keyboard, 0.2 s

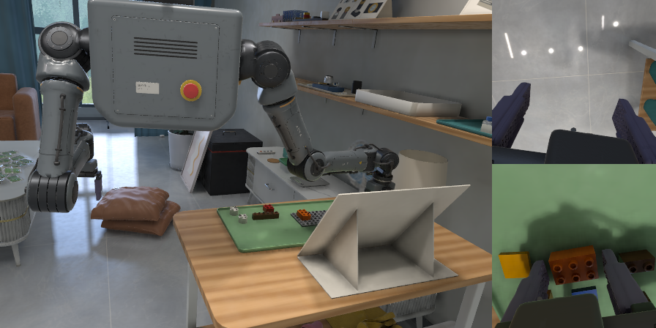R 523 565 1261, -1 100 0, -93 0 -38, 62. L -506 525 1146, 0 100 0, 99 0 10, 94. Base. Camera 591, 2 31 95, 100 -8 0

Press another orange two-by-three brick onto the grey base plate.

-
